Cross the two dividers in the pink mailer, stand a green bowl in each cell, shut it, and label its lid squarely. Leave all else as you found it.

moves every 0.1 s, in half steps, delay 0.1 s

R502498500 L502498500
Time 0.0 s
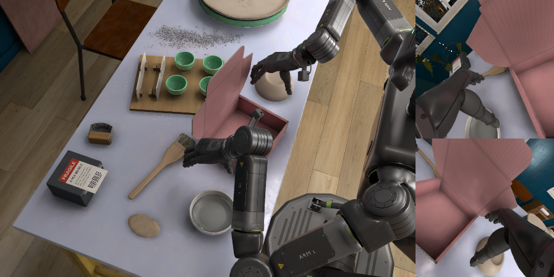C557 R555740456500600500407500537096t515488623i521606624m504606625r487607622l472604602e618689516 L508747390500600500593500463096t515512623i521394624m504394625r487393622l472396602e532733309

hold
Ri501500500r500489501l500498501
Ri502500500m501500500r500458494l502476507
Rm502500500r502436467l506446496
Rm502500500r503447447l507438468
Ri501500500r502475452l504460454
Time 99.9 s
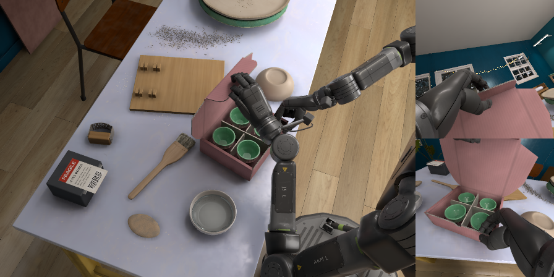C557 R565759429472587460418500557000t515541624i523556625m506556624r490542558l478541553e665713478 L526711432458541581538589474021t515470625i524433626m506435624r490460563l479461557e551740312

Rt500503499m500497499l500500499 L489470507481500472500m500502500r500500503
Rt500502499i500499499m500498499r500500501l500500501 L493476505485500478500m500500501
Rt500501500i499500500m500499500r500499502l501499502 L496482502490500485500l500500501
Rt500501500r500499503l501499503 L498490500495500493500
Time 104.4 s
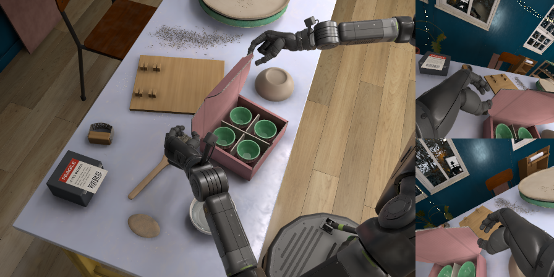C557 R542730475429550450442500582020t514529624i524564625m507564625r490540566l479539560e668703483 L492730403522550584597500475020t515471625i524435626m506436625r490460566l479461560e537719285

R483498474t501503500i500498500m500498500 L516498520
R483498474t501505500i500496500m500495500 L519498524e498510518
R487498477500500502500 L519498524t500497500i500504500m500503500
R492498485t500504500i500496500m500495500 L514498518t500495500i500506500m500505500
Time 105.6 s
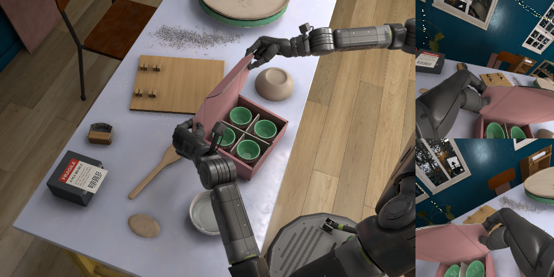C557 R537730469429550450442500582003t515537625i524553625m507556626r490540566l479539560e664708481 L497730410522550584597500475001t515463625i524448626m506446626r490460566l479461560e537722291

Rt505540478i495484491m498480489l501500497 Lt507457473i494521488m498520487
Rt507542474i495481489m498478486r500500497 Lt507459475r500500497
Rt507540475r500500497l501500497 Lt507459475i491519490r500500497l501500497
R502496500i493482490r500500497 Li493521489m499520488
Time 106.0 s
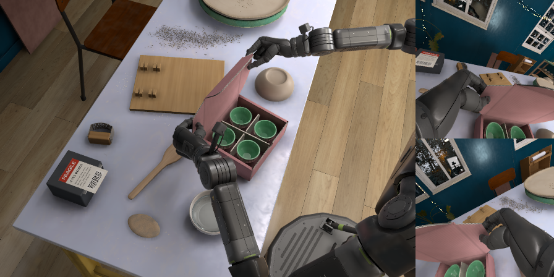C557 R537730469429550450442500582000t515541624i526551624m506554625r490540563l479539557e664708481 L497730410522550584597500474000t515460623i525450625m506446625r491460563l479461557e537723291

Rr500500497l501501497 Lt507461476r500500497
R504498498500504500500r500500497 L504496498500496500500r499500497l500500498
R506498497500508500500t507539476i496480489l500500498 L506498495500492500500
R507498493500516498500r500501497l500500498 L509498495500484500500
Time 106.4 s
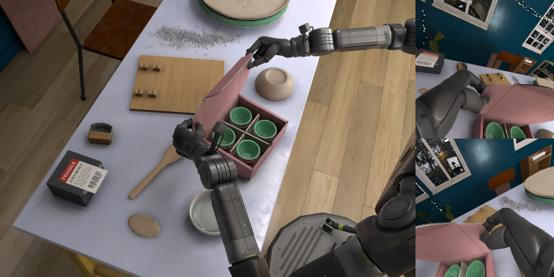C557 R537730468428550451444500583000t514542623i522552625m507554625r490540559l480540554e664710480 L497730410521550584597500476000t515459623i524449625m506446625r490460559l479461554e538724292

R509498489500526498500 L513498494500474500500i494522488r500499498l500499498
R513498486500534500500 L517498492500466500500
R512498484500538502500m498477486r499501499l500501499e488550467 L519498494500462500500
R512498482500540502500 L519498494500460500500
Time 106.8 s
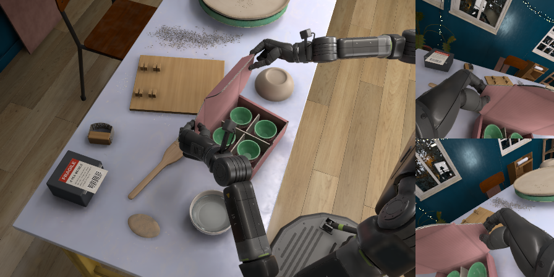C557 R539730467421550466461500592000t514542623i523552624m507555626r491541557l479539552e663719475 L499730409504550586600500495000t514459623i523449625m506446625r490459557l479460552e547734297

R512498481500540500500 L522498495500460500500m499521486r500498499l500499499
R512498479500538500500i496481490m498476484r500501499l500501499 L524498497500460500500e546542553
R509498475500538500500 L526498501500460500500
R506498467500538500500 L531498504500462500500
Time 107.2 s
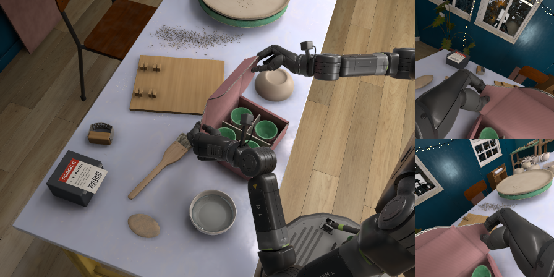C557 R541730465414550487485500599000t513542623i523552624m506555626r490542557l479541551e659727469 L502730408482550585598500521000t514459623i523450625m506445625r490458556l478459551e554741304

R505498459500536500500e442540450 L537498508500464500500
R501498458500530500500t504521491i499490496m499486493 L540498512500472500500t504479491i497511495m500512494
R495498460498520500500t500499500i500499500m500500501 L536498518500480500500t500501500i500501500m500500501e519508544
R492498465498512500500t499499500i500500499m500502501 L530498519500488500500t499501500i500500499m500498501e501498530
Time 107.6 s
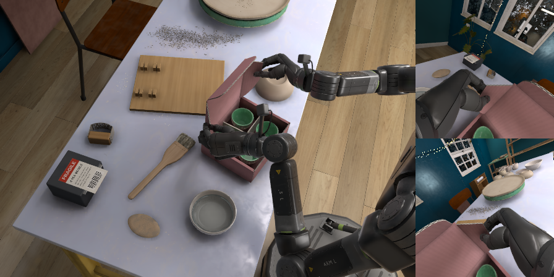C557 R543730459414550512513500599000t514542623i523553625m507555626r490542556l478541551e646736457 L508730408460550576588500547000t515459623i523448626m506446625r490458556l478459551e565747319

R491498471500506500500t499498499i499500499m499503500 L522498518500494500500t499502500i500500499m499497501e492496519
R489498473t499498500i499500499m500503500 L518498518500498500500t499502500i499501499m500497500e490496515
R487498475500500500500t499497500i499500499m500503500 L518498520t499503500i499501499m500497500e488494516
R487498475t499497500i499500499m500504500 L519498522t500504501i499497499m500495500r500500503l500501501e492494515
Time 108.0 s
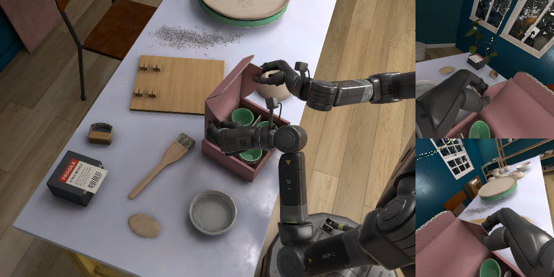C557 R542730455415550516519500598003t514540623i523557625m506558626r490542556l478541551e642737454 L511730410455550574585499552003t514461623i524443626m505443626r490458556l478459551e564747321

R489500477m500503500 L516500520i499498498m500497500r500501504l500502505e498498514
R492500487502492498500t500499500m500501500 L509500511498506500500t501503501i499499498r500503504l500501504e496498498
R500500502502486498500i499496498 L500500500498514500500m501501500r500501505l501501507
R504500518500476500500t501493501i500503498m500505499r500500503l501498502 L487500489500524500500t501506500i500498498m501496500
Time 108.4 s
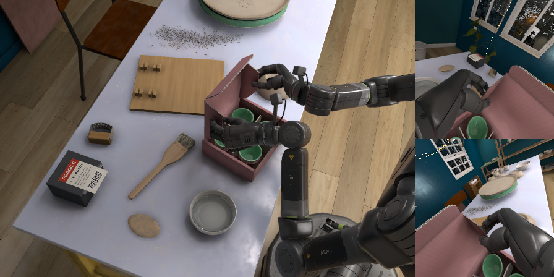C557 R541730452415550515517500599009t513537623i522561625m506561626r490542556l478541551e642737453 L514730413456550574586500551013t514466624i523437626m506439626r490460560l478460555e562746322

R507502529500468500500t502491501i501506499m500506499r500499504l500498505 L476500481500532500500t501507500i500496498m501494500r500500504
R508500535500462500500i502508500r500498507l500499504 L469500479500538500500i500495499m500493500l500500502
R506498536500462500500i502506501m500502500l500499503e565454561 L468498482500538500500t500503500m500495500r500500502e452466419
R503498530500470500500r500500504l500501503 L472498485500530500500i500500501m500498500r500500502e458466434
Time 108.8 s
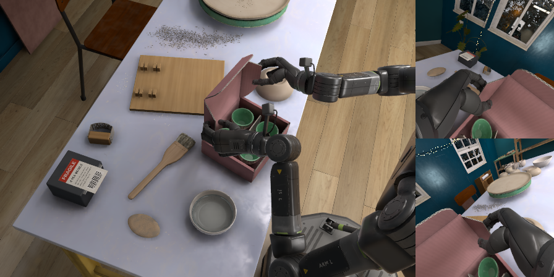C557 R542730457413550498497500600022t514529624i523566624m506566625r490541560l478539555e652733461 L510730410472550582595500533023t515472625i523433624m507434626r490460564l479461559e557743310

R503498522500480500500i500499501r500500502l500500503 L479498488500520500500m500501500
R501498512500488500500r500500502l501500504 L489498493500512500500i500502501
Rr500500502 L496498496
R502498502r500500502
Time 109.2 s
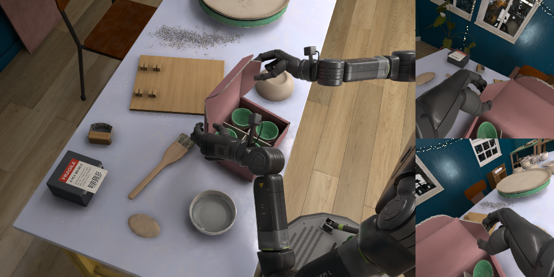C557 R542730461415550483481500598024t515528624i524567625m506567626r490540565l479539559e660726469 L506730408486550585599500516024t515473624i523433625m506434626r490460566l479461560e550738300

hold
hold
hold
R508498501 L501498492
R518498502500500498500 L502496482
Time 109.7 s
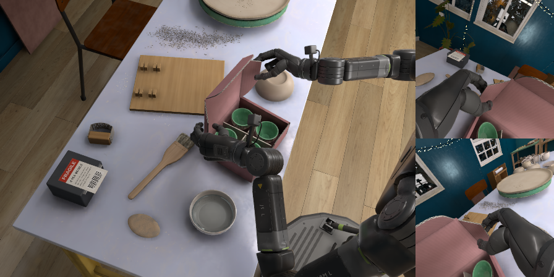C557 R542730461415550483481500598024t515528624i524567625m506567626r490540566l479539560e660726469 L506730408486550585599500516024t515473624i523434625m506434626r490460566l479461560e550738300

R531496506 L504496465500500498500
R539496510498498498500t500497500i500503500m500503500 L503496455500502498500t500503500i500497500m500497500
R540496514498492498500t500491500i500508500m500508500 L501496456500508498500t500509500i500491500m500491500
R530498513498484498500t500490500i500509500m500509500 L498498466500514498500t500510500i500490500m500490500
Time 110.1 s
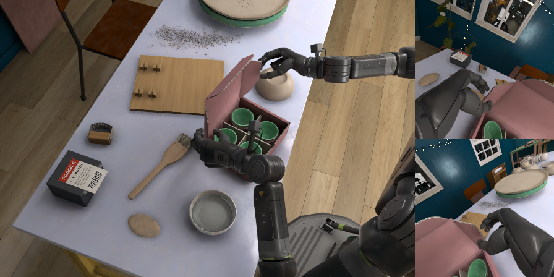C557 R548730462416551482480501598025t515527624i524567625m506567626r490540566l479539560e666724471 L506730402487551585599499516025t515473624i523434625m506433626r490460566l479461560e551736293

R512496513496476498500 L492500481500524498500
R498498514496468498500 L485500496502532498500
R488496516496464500500 L480498504504536498500
R485498514496462500500e510440531 L479500508504538498500
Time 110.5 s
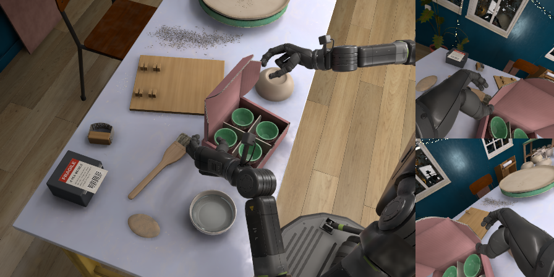C557 R552730464420551468464504593043t515518624i524576625m506576626r490540566l479539560e674716476 L505730397502551586600497500044t515482624i523424625m506424626r490460566l479461560e547728283

R485498514496462500500e498436532 L477500509504538498500
R486498516498462500500 L477498509504536498500
R487498514498468502500 L481498506502530498500
R489496511498476502500 L483498506502524500500
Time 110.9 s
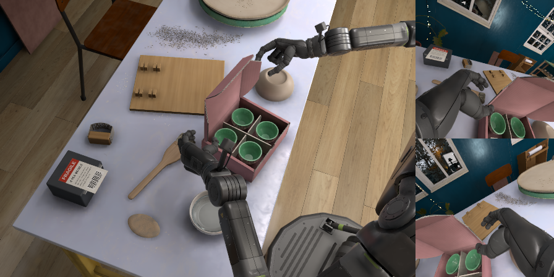C557 R549730466433550445440506580044t515518624i524576625m506576626r490540566l479539560e674703482 L502730399526548584596496473044t515483624i523424625m506423626r490460566l479461560e538715278

R491498507496480500500e476446521 L485500506502522500500
R491498509498482500500e476452517 L487500506502520498500
R491498511498482500500 L489498505502518498500e488496518
R491498507498482500500 L491498507502518500500
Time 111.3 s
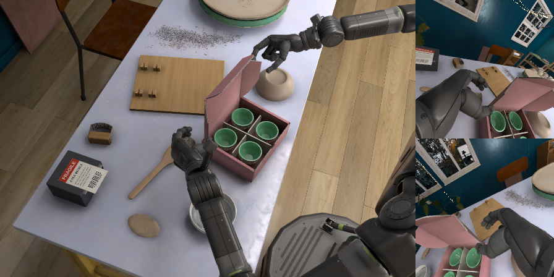C557 R547729469441548435428506569044t515518624i524576625m506576626r490540566l479539560e670692486 L498730401540547579590495457044t515483624i523424625m506423626r490460566l479461560e532706280

R491498505498482500500 L491500509500518500500
R490498503498482502500 L489498509502518500500
R483500508498474502500 L485498514502526500500
R475500513498466502500 L480500520502534500500
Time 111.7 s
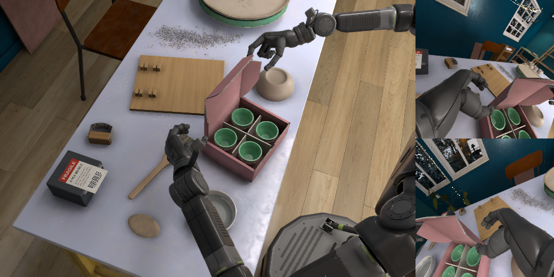C557 R545729470450547427420507559044t515518624i524576625m506576626r490540566l479539560e666696486 L496730402550546574584495446044t515483624i523424625m506423626r490460566l479461560e531709285

R467500514496464504500 L481498528504536498500
R461502511497464506500 L484500532504538498500
R460502499497464506500 L492498535504536500500
R460502488497466506500 L498498536504534500500
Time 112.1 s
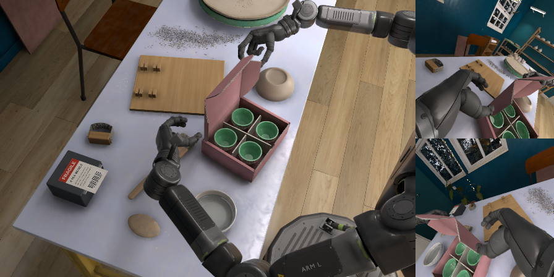C557 R539730473469543415407505537044t515518624i524576625m506576626r490540566l479539560e651704482 L493731407568543559567496426044t515483624i523424625m506423626r490460566l479461560e527713302

R472502485498474504500 L503498530502526500500
R482500486500484502500 L507498521502516500500
R495498491500492502500 L507498509500508500500
hold
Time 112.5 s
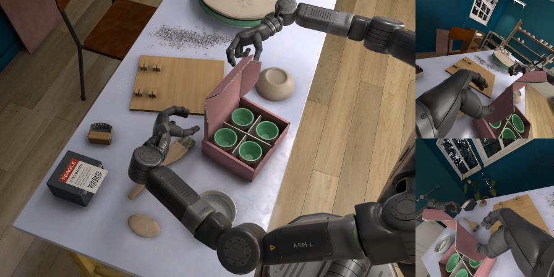C557 R532731470485541410402503518044t515518624i524576625m506576626r490540566l479539560e634705478 L493731414579541546551497414044t515483624i523424625m506423626r490460566l479461560e525711318

R502498498
hold
hold
hold
R502498498 L504498500
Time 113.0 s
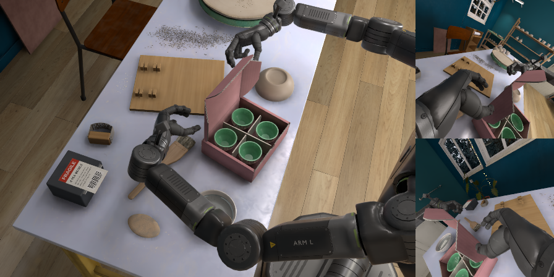C557 R532731470485541410401502517044t515518624i524576625m506576626r490540566l479539560e633706477 L493731414579541545550497414044t515483624i523424625m506423626r490460566l479461560e525710319

R503496494 L508498499
R505496487 L512498499
R506498483 L516498498
R506498483500500498500 L518496498
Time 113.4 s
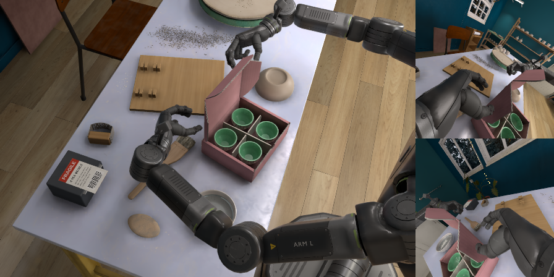C557 R532730468485541410401502517044t515518624i524576625m506576626r490540566l479539560e634706477 L495731414579541545550497414044t515483624i523424625m506423626r490460566l479461560e525711318

R506498483 L518496500
R506498479502500502500 L520498500502500502500
R507498477 L524498499
R509496473502500504500 L526496501502500504500
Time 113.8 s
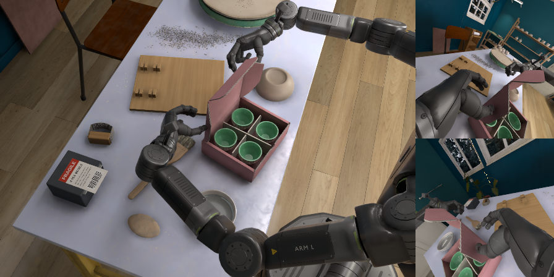C557 R533731464486542410401502517044t514518624i524576625m506576626r490540566l479539560e637707478 L499731414579541545550498414044t515483624i523424625m506423626r490460566l479461560e526713315

R511496471503500506500 L530496503505500506500
R508498469505500507500t501500501 L532498502505500507500
R508498467505500509500 L532498502507500507500e508508479
R510500469507500511500 L532500500509500511500
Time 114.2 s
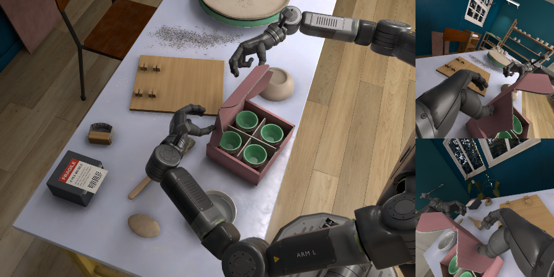C557 R535730458484543411401497517044t514517625i524576625m506576626r490540566l479539560e641708478 L505730415577544546550502414044t515483624i523424625m506423626r490460566l479461560e528715311

R515502470512500515500t501500500 L534502498512500517500
R521506471515500522500 L533506492515500522500
R527506473517500526500 L534508484517500526500
R531514472519500528500e548524494 L538514480519500528500t501498500
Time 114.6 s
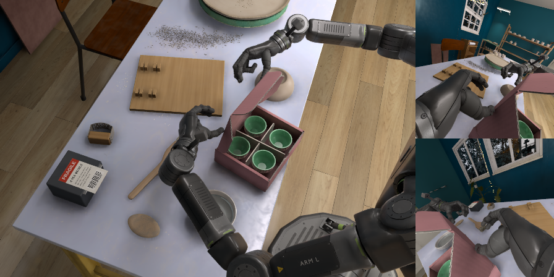C557 R538731453478549416403483516046t515516625i524576625m506576626r490540566l479539560e648711478 L511732414571549551549517415046t515484624i523424625m506423626r490460566l479461560e530718305

R535522470520500530500t501502499e549528488 L542522477522500530500
R539536469520500532500t500503499 L544536477522500530500
R541544469520500532500 L543544475522500530500t500497500
R537548474519500528500t500503500 L537550476519500526500
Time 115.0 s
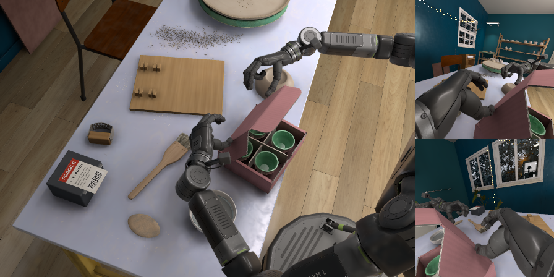C557 R546738448465555424410458511044t516517624i524576625m506576626r490540566l479539560e661720474 L519738408558556559541542419044t516483624i523424625m506423626r490460566l479461560e540727295

R530542480515500522500 L528542479516498520500t500498500
R521530492510500515500 L514530482512498515500
R514514502505502507500 L502514486507500507500
R509502509t499499500 L495502489t500501500
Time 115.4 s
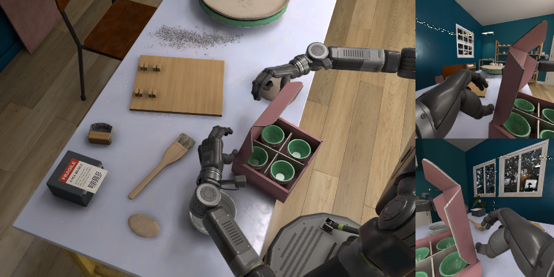C557 R551745446459557429415447507043t516519624i524576625m506576626r490540566l479539560e666726469 L522745404552557564536553424043t515481624i523424625m506423626r490460566l479461560e547733292

R505500509500500502500 L495500491
hold
hold
R502498500 L500498498t500501500
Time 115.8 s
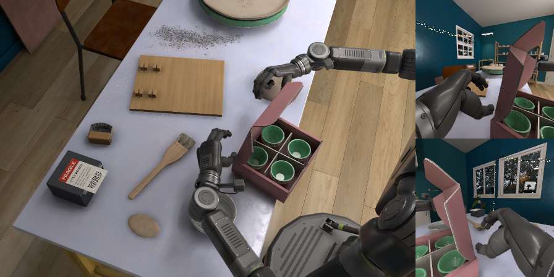C557 R551745447458557429416446507043t515518624i524576625m506576626r490540566l479539560e667726469 L521745403552556564536553424044t515482624i523424625m506423626r490460566l479461560e548733291

hold
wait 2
R504498502499500494500 L498498496494500501500
R507496507501500488500 L495496491488500499500
R512494515504498479500 L490494485477498497500
